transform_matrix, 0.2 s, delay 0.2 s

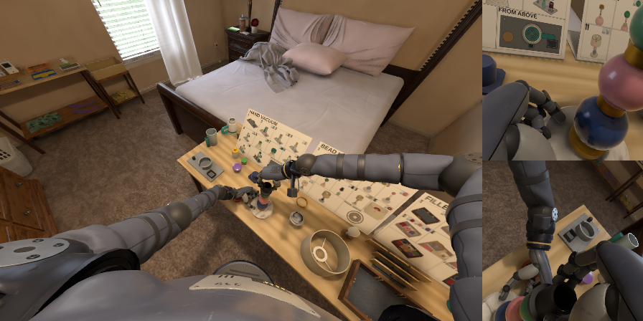R 467 -43 250, 0 -1 -100, 26 97 -1, 31, tips 15 23 124, 24 69 125, 6 69 125, -10 43 56, -22 42 51. L 481 -12 39, -32 -71 -63, -91 42 -1, 33, tips 17 -13 124, 16 -79 125, 6 -43 73, -10 -41 65, -21 -40 58. Base. Camera 123 12 857, 60 10 -79, 16 -99 0
right matrix: -0.966 0.257 0.002 0.467 0.257 0.966 -0.006 -0.043 -0.003 -0.005 -1.000 0.250; gripper: 0.031; thumb: 0.015 0.023 0.124; index: 0.024 0.069 0.125; middle: 0.006 0.069 0.125; ring: -0.010 0.043 0.056; little: -0.022 0.042 0.051
left matrix: -0.267 -0.907 -0.325 0.481 -0.566 0.421 -0.709 -0.012 0.780 -0.006 -0.626 0.039; gripper: 0.033; thumb: 0.017 -0.013 0.124; index: 0.016 -0.079 0.125; middle: 0.006 -0.043 0.073; ring: -0.010 -0.041 0.065; little: -0.021 -0.040 0.058
base: 0.000 0.000 0.000

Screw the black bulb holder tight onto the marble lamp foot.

right matrix: -0.754 0.656 -0.001 0.466 0.656 0.754 -0.004 -0.042 -0.002 -0.004 -1.000 0.248; gripper: 0.016; thumb: 0.017 0.036 0.121; index: 0.023 0.063 0.124; middle: 0.006 0.063 0.123; ring: -0.011 0.043 0.056
left matrix: -0.264 -0.908 -0.326 0.480 -0.571 0.419 -0.705 -0.011 0.777 0.000 -0.629 0.036; gripper: 0.038; thumb: 0.015 -0.010 0.124; index: 0.015 -0.083 0.125; middle: 0.006 -0.043 0.072
